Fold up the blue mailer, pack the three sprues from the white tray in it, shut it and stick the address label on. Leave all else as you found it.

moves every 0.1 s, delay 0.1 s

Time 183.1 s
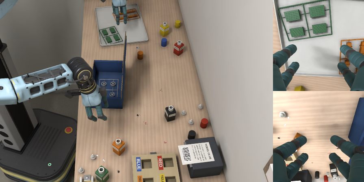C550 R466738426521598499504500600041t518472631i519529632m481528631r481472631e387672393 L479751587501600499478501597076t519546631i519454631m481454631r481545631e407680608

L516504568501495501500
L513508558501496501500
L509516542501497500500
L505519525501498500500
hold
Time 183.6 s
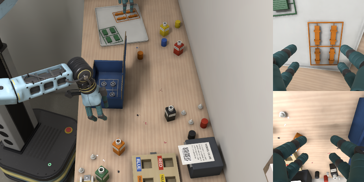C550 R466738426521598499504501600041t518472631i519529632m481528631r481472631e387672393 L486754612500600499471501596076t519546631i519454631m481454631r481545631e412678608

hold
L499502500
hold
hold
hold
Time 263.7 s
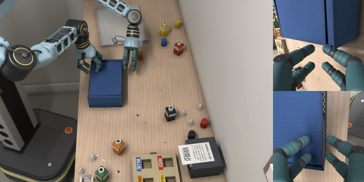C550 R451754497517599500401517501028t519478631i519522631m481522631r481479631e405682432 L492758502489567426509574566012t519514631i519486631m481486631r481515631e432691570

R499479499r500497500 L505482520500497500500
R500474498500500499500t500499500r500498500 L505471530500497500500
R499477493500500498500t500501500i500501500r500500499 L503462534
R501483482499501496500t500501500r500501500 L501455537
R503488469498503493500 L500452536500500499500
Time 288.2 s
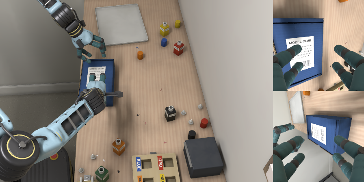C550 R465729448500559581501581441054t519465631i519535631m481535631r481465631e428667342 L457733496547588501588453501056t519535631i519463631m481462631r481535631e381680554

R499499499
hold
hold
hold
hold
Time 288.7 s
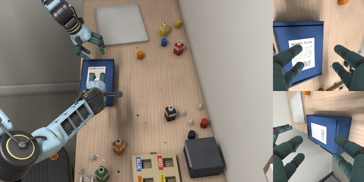C550 R464728447500559581501581441054t519465631i519535631m481535631r481465631e428667342 L456731498546589501589454500055t519535631i519464631m481464631r481535631e380679555

hold
hold
hold
hold
hold
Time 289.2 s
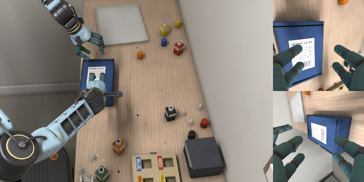C550 R464728447500559581501581441054t519465631i519535631m481535631r481465631e428667342 L456731498546589501589454500055t519535631i519464631m481464631r481535631e380679555

done
